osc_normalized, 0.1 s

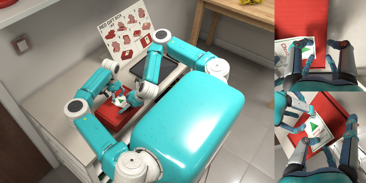R 350 -46 983, 54 3 -84, -84 -5 -54, 4, tips 0 -9 122, 85 0 118, 0 9 123, -76 0 122. L 459 -40 963, 3 0 -100, 69 73 2, 52, tips 0 33 123, 32 0 123, 0 -32 123, -33 0 123. Base. Camera -148 447 1901, 43 -48 -76, -76 -65 -2

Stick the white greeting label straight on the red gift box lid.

[-0.037, -0.003, 0.002, 0.002, 0.069, -0.001, 0.59, 0.000, 0.000, 0.000, 0.014, 0.000, -0.011, 0.000, 0.012, 0.001, -0.012, 0.000, -0.008, 0.000, 0.000, 0.000, 0.000, 0.000, 0.000, 0.13, 0.000, 0.000, 0.000, 0.000, 0.000, 0.000, 0.000, 0.000, 0.000, 0.000, 0.000, 0.000, 0.000, 0.000, 0.000]
